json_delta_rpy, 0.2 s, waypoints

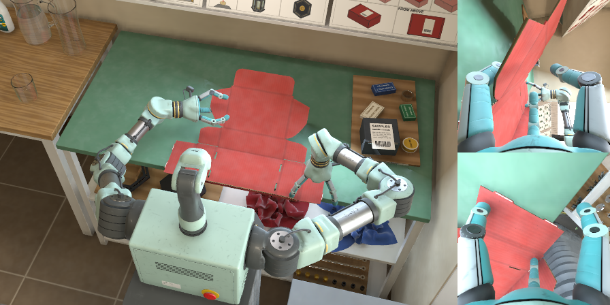R 464 -272 15, 0 -1 -100, -100 0 0, 142, tips 0 -82 147, 71 41 147, -72 43 146. L 658 94 114, 37 -92 -10, 41 6 91, 66, tips 0 39 146, 38 -22 147, -34 -20 146. Base. Camera -618 -270 1553, 59 16 -79, 25 -97 -1

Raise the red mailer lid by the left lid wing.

{"right": {"position": {"x": -1.4, "y": -0.2, "z": -11.2}, "rotation": {"roll": -0.9, "pitch": 1.0, "yaw": -0.2}, "thumb": {"thumb_x": 0.0, "thumb_y": 0.0, "thumb_z": 0.1}, "index": {"index_x": 0.3, "index_y": 0.3, "index_z": -0.1}, "middle": {"middle_x": 1.0, "middle_y": -1.4, "middle_z": 0.8}}, "left": {"position": {"x": -33.8, "y": 1.5, "z": 24.0}, "rotation": {"roll": 8.3, "pitch": -10.7, "yaw": -7.8}, "grip": 0.11, "thumb": {"thumb_x": 0.0, "thumb_y": -23.0, "thumb_z": -8.0}, "index": {"index_x": -34.0, "index_y": 20.0, "index_z": -14.0}, "middle": {"middle_x": 30.0, "middle_y": 17.0, "middle_z": -13.0}}}
